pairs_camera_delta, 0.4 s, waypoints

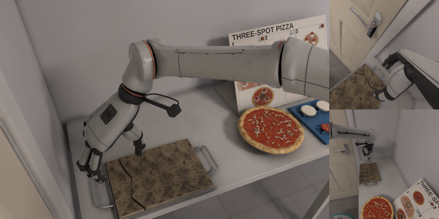R -120 138 736, 5 67 74, -82 45 -36, 98, tips 22 7 177, 34 126 178, 9 126 178, -14 57 94, -31 55 84. Base. Camera 726, -1 -74 -68

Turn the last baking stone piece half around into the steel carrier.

position x=+36 y=-23 z=-42 rotation rx=+2.2 ry=-11.3 rz=+10.9 grip=+1 thumb thumb_x=+0 thumb_y=+0 thumb_z=+0 index index_x=+0 index_y=+0 index_z=+0 middle middle_x=+0 middle_y=+0 middle_z=+0 ring ring_x=+0 ring_y=+0 ring_z=+0 little little_x=+1 little_y=+0 little_z=+0 | base forward=+0 left=+0 turn_left=+0.0
